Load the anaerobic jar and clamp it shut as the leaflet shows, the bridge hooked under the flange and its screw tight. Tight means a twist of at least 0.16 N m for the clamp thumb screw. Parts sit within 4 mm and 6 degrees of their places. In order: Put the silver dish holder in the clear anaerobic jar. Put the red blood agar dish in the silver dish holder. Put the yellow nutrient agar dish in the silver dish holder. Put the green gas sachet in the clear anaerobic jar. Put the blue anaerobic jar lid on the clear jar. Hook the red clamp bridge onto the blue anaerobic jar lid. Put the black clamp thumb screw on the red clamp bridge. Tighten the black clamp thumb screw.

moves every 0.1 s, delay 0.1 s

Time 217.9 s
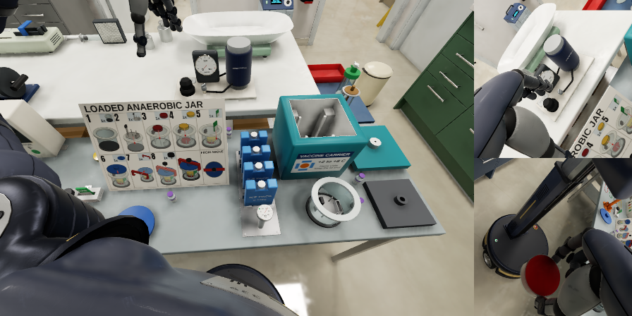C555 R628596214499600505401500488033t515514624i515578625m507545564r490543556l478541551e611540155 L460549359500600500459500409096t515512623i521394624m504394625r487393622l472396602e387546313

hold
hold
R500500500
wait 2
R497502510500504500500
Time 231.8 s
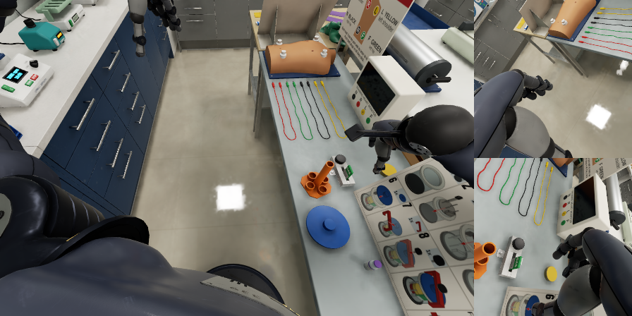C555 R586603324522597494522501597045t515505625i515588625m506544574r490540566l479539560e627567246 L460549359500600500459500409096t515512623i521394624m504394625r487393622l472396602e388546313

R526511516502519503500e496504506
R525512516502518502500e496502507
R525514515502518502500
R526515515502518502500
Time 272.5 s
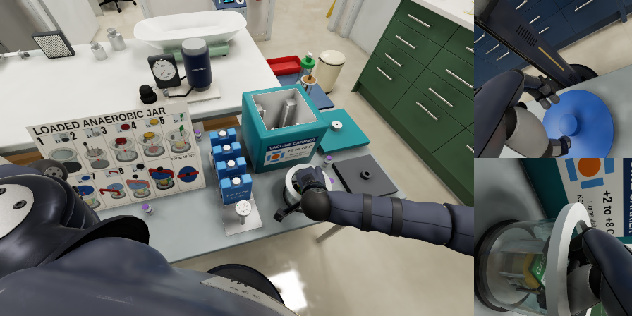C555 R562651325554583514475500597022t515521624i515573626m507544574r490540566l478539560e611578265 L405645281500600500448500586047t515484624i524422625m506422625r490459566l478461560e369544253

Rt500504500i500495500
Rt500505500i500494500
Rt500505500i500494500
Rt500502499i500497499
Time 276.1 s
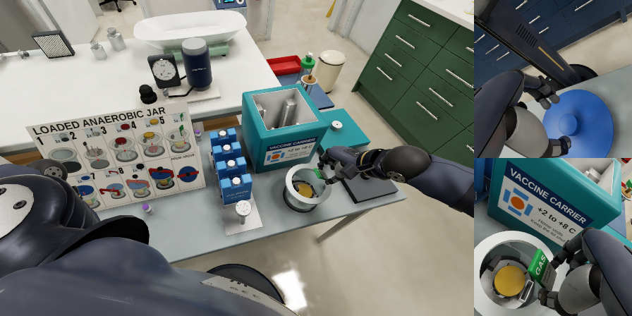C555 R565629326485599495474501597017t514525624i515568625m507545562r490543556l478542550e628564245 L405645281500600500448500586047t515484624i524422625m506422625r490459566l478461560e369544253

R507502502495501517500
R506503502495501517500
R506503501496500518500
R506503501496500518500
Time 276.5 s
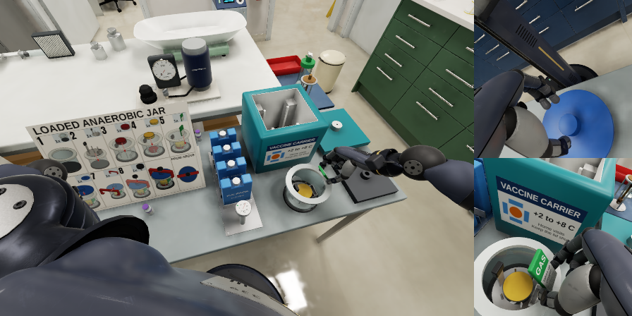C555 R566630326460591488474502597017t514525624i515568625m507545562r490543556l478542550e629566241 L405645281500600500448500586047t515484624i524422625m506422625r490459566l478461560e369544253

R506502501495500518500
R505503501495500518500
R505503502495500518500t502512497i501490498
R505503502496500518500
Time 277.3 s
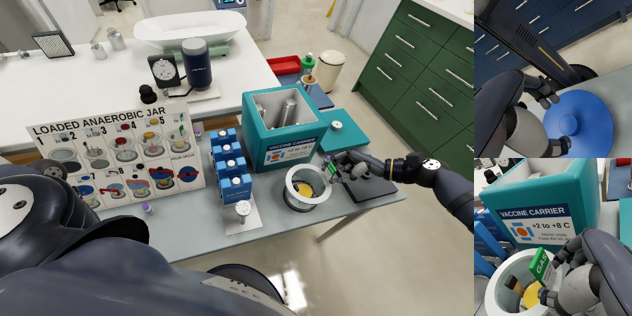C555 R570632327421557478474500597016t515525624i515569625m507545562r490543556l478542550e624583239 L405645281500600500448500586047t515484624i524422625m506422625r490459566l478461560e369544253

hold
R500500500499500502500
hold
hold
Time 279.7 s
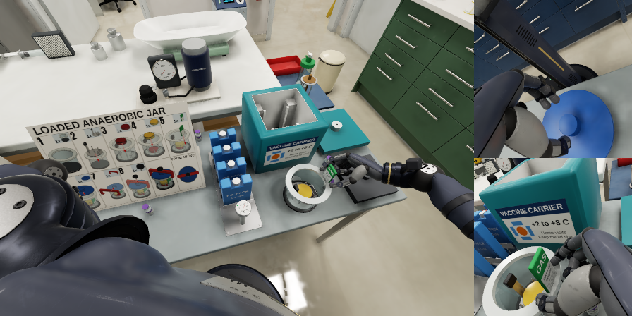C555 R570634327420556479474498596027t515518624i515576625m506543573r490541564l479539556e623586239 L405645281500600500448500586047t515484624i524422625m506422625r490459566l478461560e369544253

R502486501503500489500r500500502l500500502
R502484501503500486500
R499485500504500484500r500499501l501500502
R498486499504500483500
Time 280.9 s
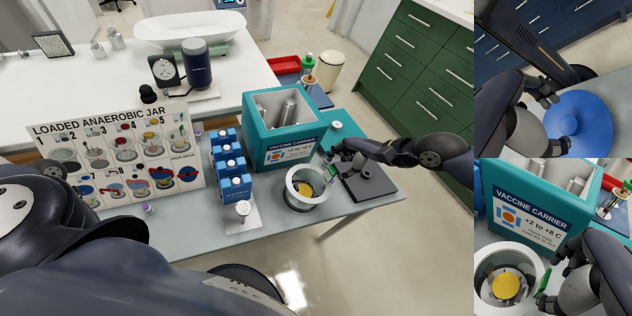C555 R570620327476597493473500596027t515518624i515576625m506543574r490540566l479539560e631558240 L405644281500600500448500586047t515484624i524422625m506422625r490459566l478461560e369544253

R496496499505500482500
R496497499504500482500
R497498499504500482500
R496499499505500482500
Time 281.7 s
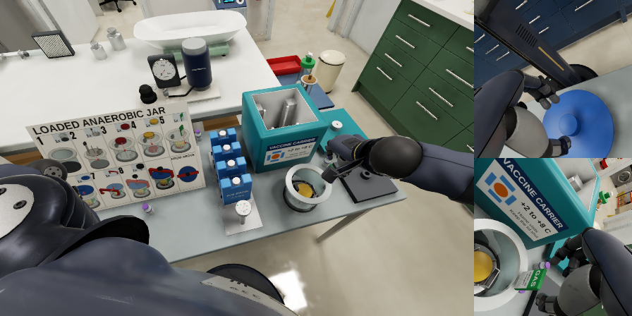C555 R569618327525597506475500597027t515518624i515576625m506543574r490540566l479539560e626554252 L405644281500600500448500586047t515484624i524422625m506422625r490459566l478461560e369544253

R497500499505500483500
R496500499504500484500
R497500499503500487500
R498500499502500490500
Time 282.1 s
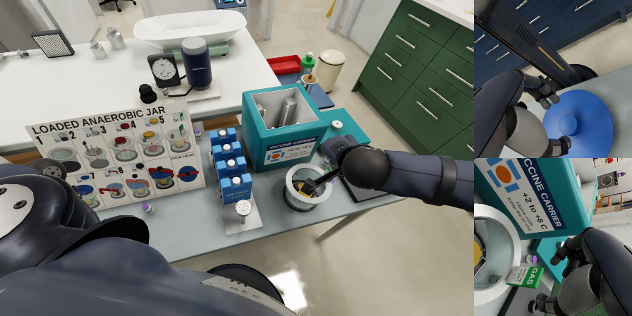C555 R568617327548587512475500597027t515518624i515576625m506543574r490540566l479539560e621552261 L405644281500600500448500586047t515484624i524422625m506422625r490459566l478461560e369544253

hold
R500500500
hold
R500500500500500500500
R500501500
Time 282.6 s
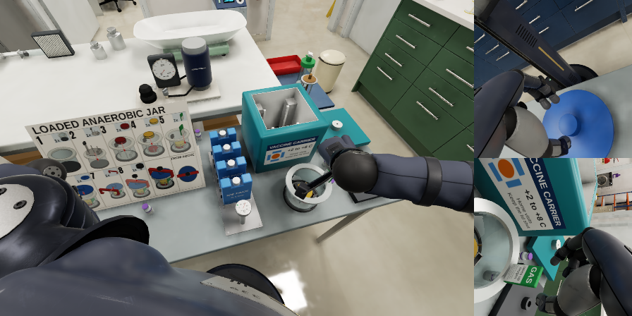C555 R568617327555582514475501597027t515518624i515576625m506543574r490540566l479539560e618552264 L405644281500600500448500586047t515484624i524422625m506422625r490459566l478461560e369544253

R499506499500498501500
R499511499500497501500
R500512499500498501500
R501510500
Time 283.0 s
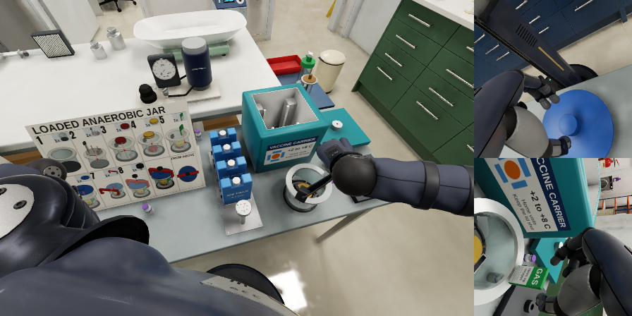C555 R568620326554583515472500596027t515518624i515576625m506543574r490540566l479539560e619554264 L405644281500600500448500586047t515484624i524422625m506422625r490459566l478461560e369544253

R501505500
hold
hold
Rt500505500i500495500
hold
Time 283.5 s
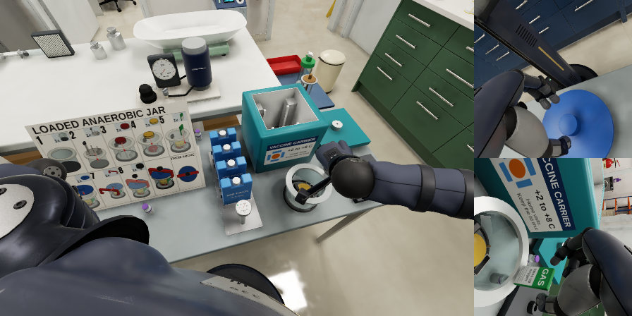C555 R568622326554583516472500596027t515518624i515576625m506543574r490540566l479539560e619555263 L405644281500600500448500586047t515484624i524422625m506422625r490459566l478461560e369544253

Rt500505500i500495500
Rt500504500i500494500
Rt500504500i500494500
Rt500504500i500494500
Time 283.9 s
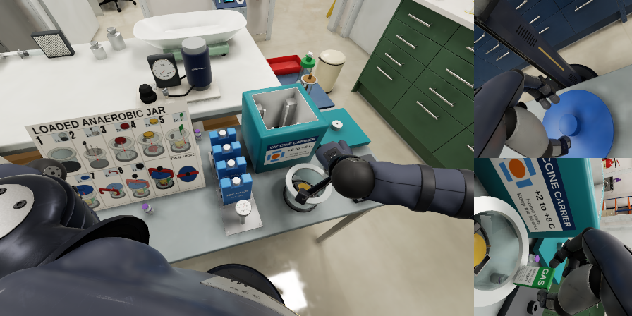C555 R568622326554583515472500596018t515523624i515570626m506543574r490540566l479539560e619555263 L405644281500600500448500586047t515484624i524422625m506422625r490459566l478461560e369544253

Rt500503499i500496499
Rt501507498i501492498m500500498r500501498l500500498
Rt501510497i502490497m500500497r500500497l500500497
Rm500500497r500500497
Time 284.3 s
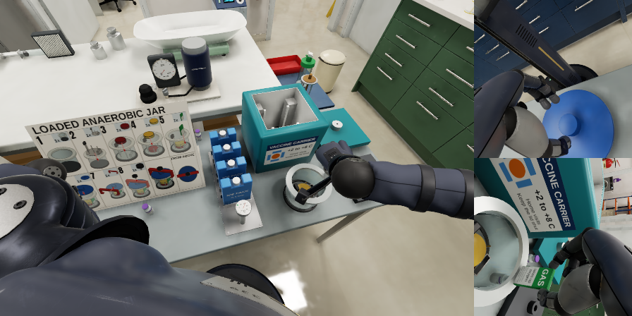C555 R568622326554583515472500596017t515524624i515568626m506543574r490540566l479539559e619555263 L405644281500600500448500586047t515484624i524422625m506422625r490459566l478461560e369544253

R500498500t501511498i501490498m500500497r500500497l501500497
R500494500m500500497r500500497
R496492499501501499500m500500497r500500497l501501498
R491495498501502497500i501489497m500500497r500500497l500500498
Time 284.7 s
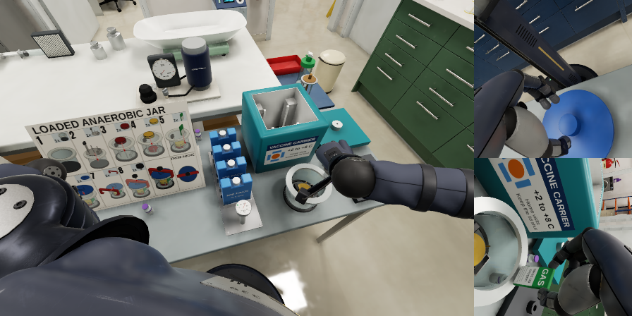C555 R568621326554583515472500596016t515524624i515568626m506544570r490540562l479539556e619555263 L405644281500600500448500586047t515484624i524422625m506422625r490459566l478461560e369544253

R487499497501502496500
R486501497501503495500m500500497r500501497l500500498e483501519
R489501497501502496500
Rm500500497l500501498
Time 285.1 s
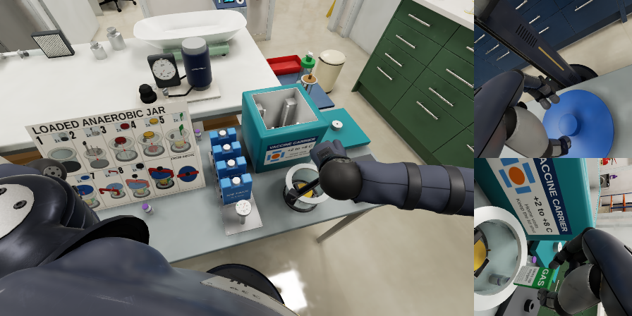C555 R563620325559580515475500597016t515524624i515567625m506544566r491540558l479540553e614556269 L405644281500600500448500586047t515484624i524422625m506422625r490459566l478461560e369544253

R499501499
Rm500501498r499501499l500501499
hold
R500504500
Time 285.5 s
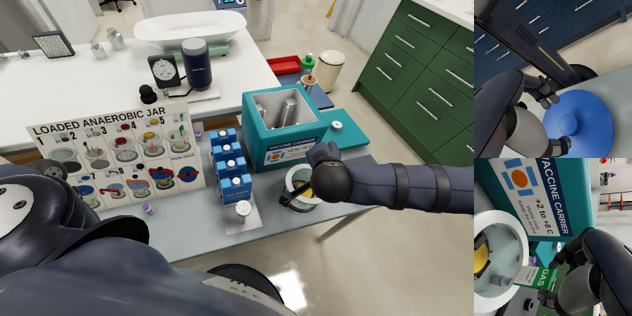C555 R562621325560579515476500597016t515524624i515567625m506544563r490541557l479541551e612556271 L405645281500600500448500586047t515484624i524422625m506422625r490459566l478461560e369544253

R499512500t500510498r500502499l500501500
R499520500
R500527500500499499500
R501530500
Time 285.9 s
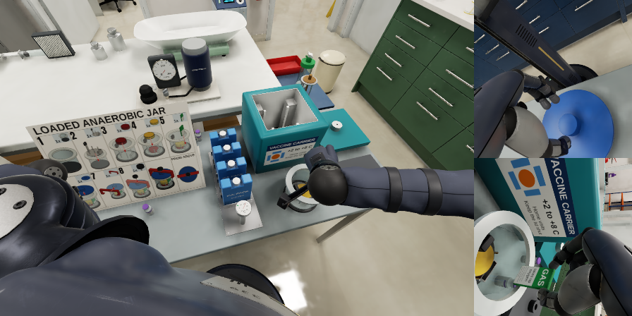C555 R562624325560579515476500597016t515524624i515567625m506545562r490543556l478542551e612559271 L405645281500600500448500586047t515484624i524422625m506422625r490459566l478461560e369544253

R500530500500500500500e495517501
R500524500e495511502
R500515500
R500508500
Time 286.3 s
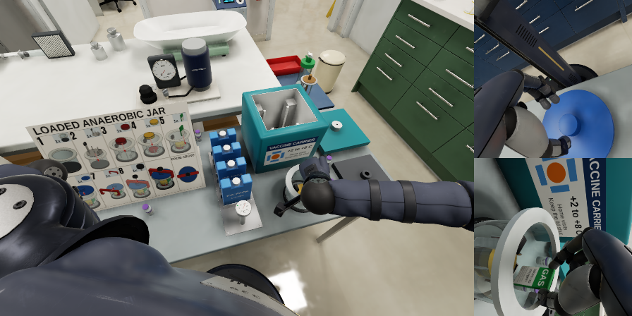C555 R562637325561578515475501597017t515524624i515567625m506545562r490543556l478542551e610566271 L405645281500600500448500586047t515484624i524422625m506422625r490459566l478461560e369544253

R500505499
R500504500
R500505500
R500504500
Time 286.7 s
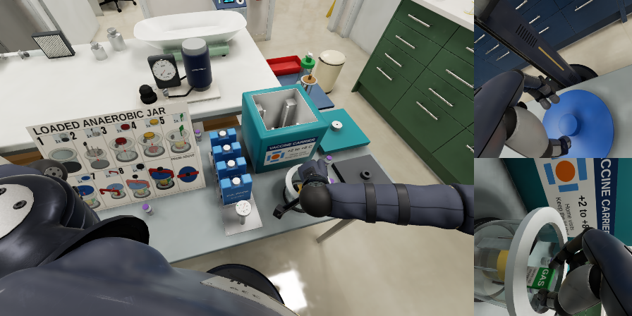C555 R562640325560578515475500597017t515524624i515567625m506545562r490543556l478542551e609568271 L405645281500600500448500586047t515484624i524422625m506422625r490459566l478461560e369544253

hold
hold
R500504500500500502500
R501507500500501503500
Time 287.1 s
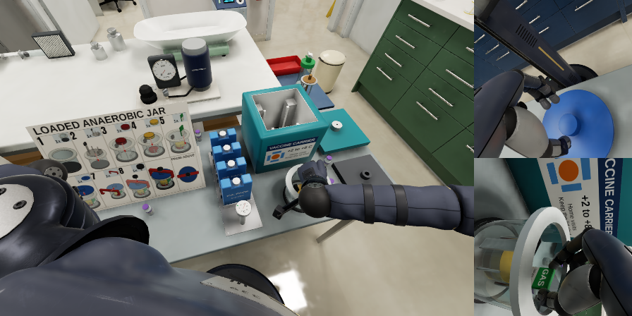C555 R562641325560578515475500597017t515524624i515567625m506545562r490543556l478542551e609568271 L405645281500600500448500586047t515484624i524422625m506422625r490459566l478461560e369544253

R501508500499501503500
R501507500499501502500t500508498i501493498
R501504500t500503500i500497500
R500502500t500499500i500501500
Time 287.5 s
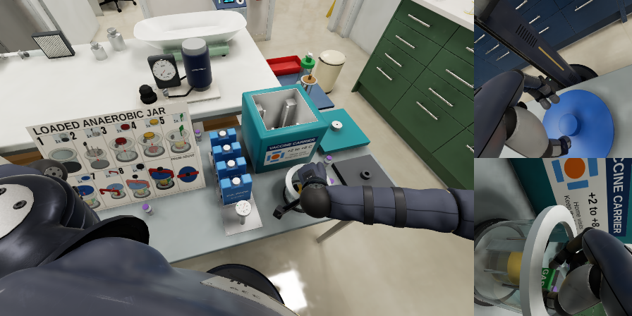C555 R562645325558581513477501597017t514524624i515568625m506545562r490543556l478542551e609570270 L405645281500600500448500586047t515484624i524422625m506422625r490459566l478461560e369544253

R500500500500500501500t500498500i500502500
Rt500497500i500503500
hold
hold
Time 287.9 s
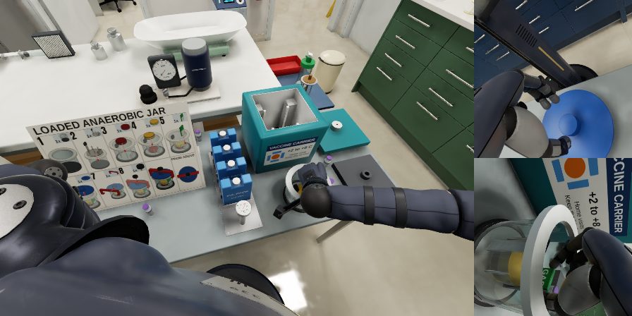C555 R562645325557581513477500597021t514521624i514571626m506545562r490543556l478542551e610571270 L405645281500600500448500586047t515484624i524422625m506422625r490459566l478461560e369544253

Rt500498500
hold
R500495500
R500489500t500498500
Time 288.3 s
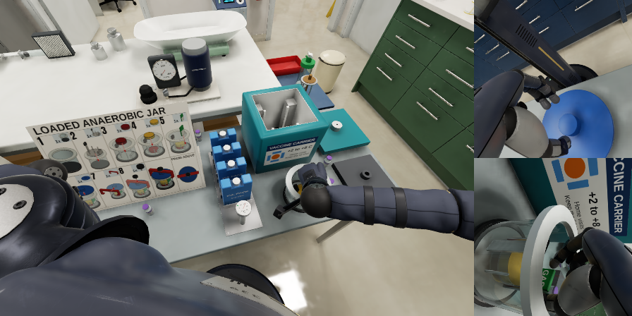C555 R562645325557581513477500597022t515520624i514571626m506545562r490543556l478542551e610571270 L405645281500600500448500586047t515484624i524422625m506422625r490459566l478461560e369544253

R500481500t500499500
R500476500e504484501
R500472499i500501500m500500501r500499501l500500501e504482501
R500472500t500501500m500499503r500499502e505482500
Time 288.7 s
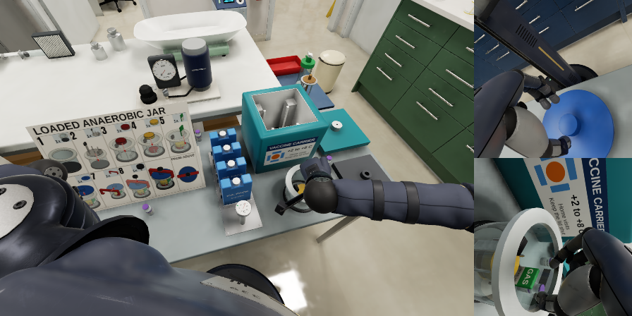C555 R562636325557581514477500597023t515520624i514571626m506545562r490543556l478542551e611566270 L405645281500600500448500586047t515484624i524422625m506422625r490459566l478461560e369544253

R500482500m500499505r500500503l500500502
Rm500500506r500499504l501498504
Rt500501500m500500506l500499503
R500500500m500500506r500497504l501498505
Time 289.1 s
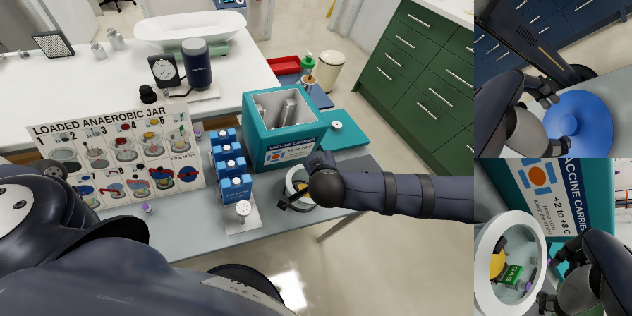C555 R562630325557581513477500597022t515520624i514572626m506544568r490542559l478541554e612561270 L405645281500600500448500586047t515484624i524422625m506422625r490459566l478461560e369544253

Rm500499503r500498504
Rm500500502
Rm500500502r500500502l500500502 L500501500
Rr500500502 L501508500
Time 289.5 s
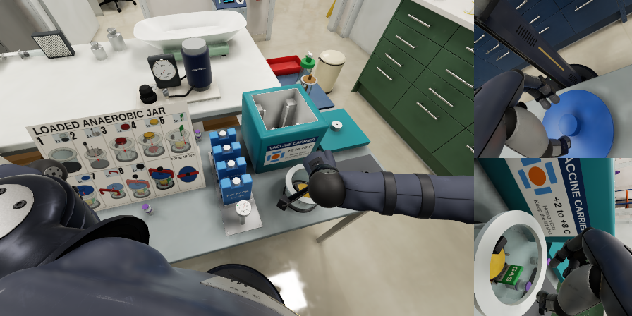C555 R562630325557581513477500597022t515521624i515573626m507543573r490540564l479539559e612561270 L405645281500600500448500586047t515484624i524422625m506422625r490459566l478461560e369544253

L502515500
L501517500
L501516500499500500500
L501514500
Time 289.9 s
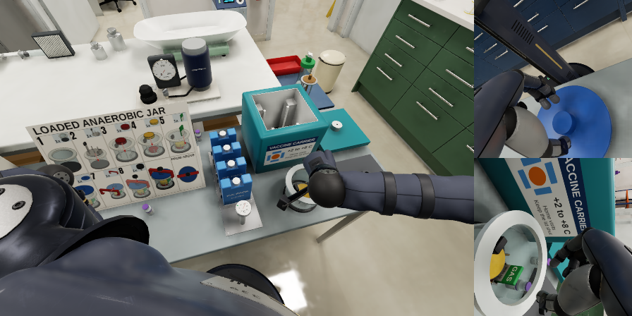C555 R562630325557581513477500597022t515521624i515573626m507543574r490540566l478539560e612561270 L406651280500600500448500586047t515484624i524422625m506422625r490459566l478461560e368546257

L500511500
L500506500
L500502500
hold
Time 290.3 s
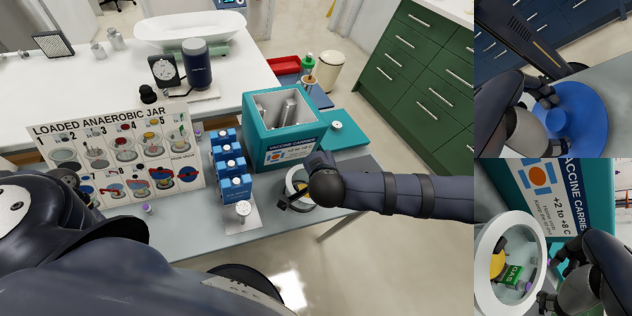C555 R562630325557581513477500597022t515521624i515573626m507543574r490540566l478539560e612561270 L406655281500600499448501586047t515484624i524422625m506422625r490459566l478461560e368547262

Lt500496500i500504500m500504500
Lt500495500
Li500504500m500504500
Lt500496500i500504500m500504500
Lt500497500i500504500m500504500
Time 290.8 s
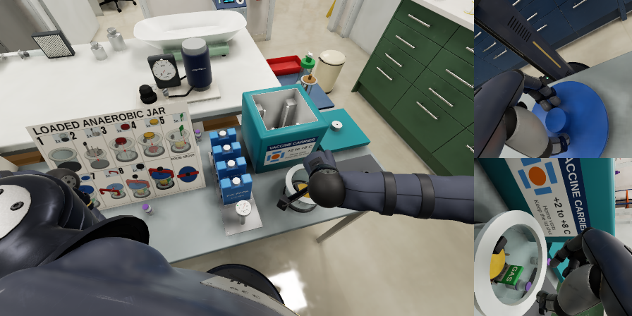C555 R562630325557581513477500597022t515521624i515573626m507543574r490540566l478539560e612561270 L406655281500600499448500586039t515480624i524426625m506426625r490459566l478461560e368547262

Lt500497500i500504500m500504500
Lt500497500i500504500m501504500
Lt500496500i500504500m501504500
Lt500501500i500504500m500504500
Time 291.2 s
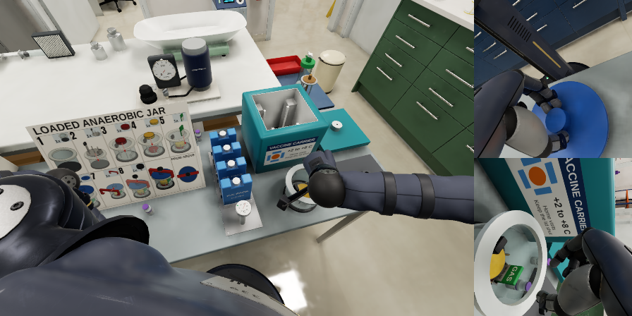C555 R562630325557581513477500597022t515521624i515573626m507543574r490540566l478539560e612561270 L406655281500600499448500586031t515477624i524431625m506431625r490459566l478461560e368547262

Lt500498500i499500500m500501500
Lt500490498i499502499m500503498r500500498l501500498
Lt501483496i499505498m500506497r500500497l501500497
Lt501483495i499507498m499507497r500500497
L500495500i499508499m499508498r500500497l501500497
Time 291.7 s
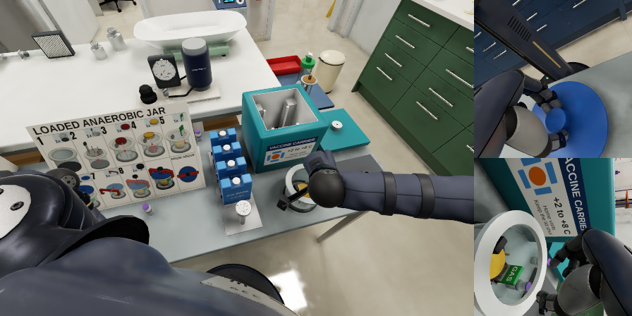C555 R562630325557581513477500597022t515521624i515573626m507543574r490540566l478539560e612561270 L406655281500600499448500586028t515475624i523433625m507432625r490459564l479461558e368547262

L500490499r500500497
L501483499t501485496i499508498m500509497r500500497l500500498
L501478500r500500497l500500498
L500475500
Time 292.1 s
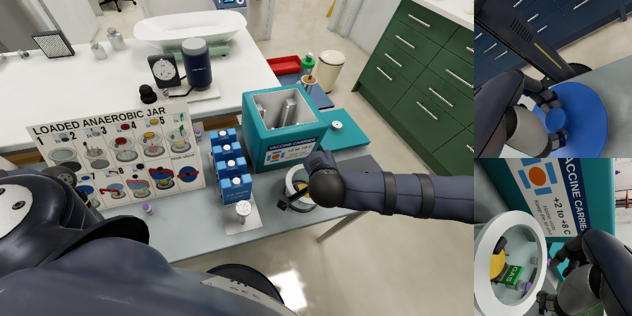C555 R562630325557581513477500597022t515521624i515573626m507543574r490540566l478539560e612561270 L406651280500600499448501586027t515474624i523433625m506432625r490459561l479461555e368546259

L500477500r500499497l500499498
L500485500
hold
Lr499499498l500499499
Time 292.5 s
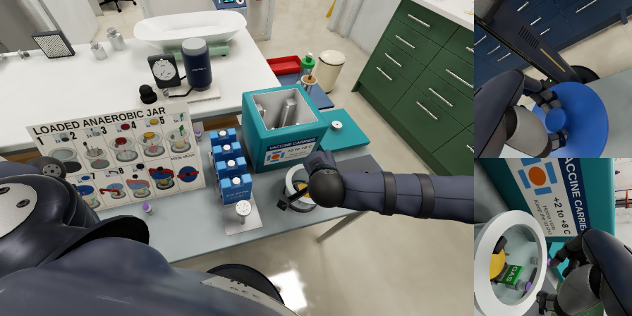C555 R562630325557581513477500597022t515521624i515573626m507543574r490540566l478539560e612561270 L406642281500600499448500586027t515474624i523433625m506432625r490459558l479460553e369542253

hold
hold
hold
R509494498500500501500t500499500i501501500 L505492507500499500500
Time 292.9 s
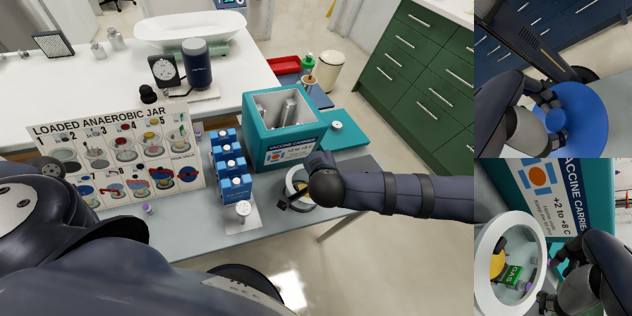C555 R562630325557581513477500597022t515521624i515573626m507543574r490540566l478539560e612561270 L406642280500600499448501586027t515474624i523433625m506432625r490458556l478459552e369542253

R519488496500500503500 L510483517500497500500
R525484495498500509500 L516474527500495500500e499505505
R527484495496499515500 L520468533500493500500
R528484495496499517500 L521466536500493500500
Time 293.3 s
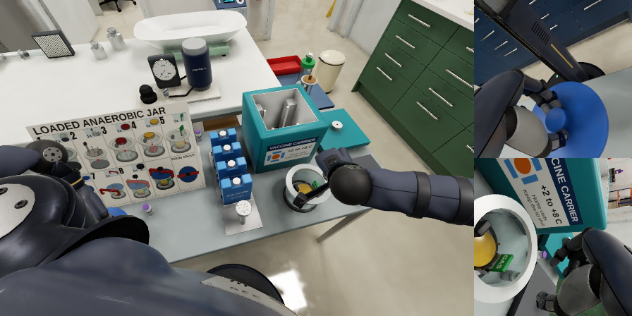C555 R568626324552585512477500597023t515520624i516573626m507543574r490540566l478539560e619558262 L409636287500600499445501583027t515474624i523433625m506432625r490458556l478459552e369543255

R528485495496500518500 L520466536500493500500
R527485495495500518500e521484456 L521466536500492500500
R527485495495500518500 L523466534500492500500
R528486495496499518500 L526466533501492500500e502509524
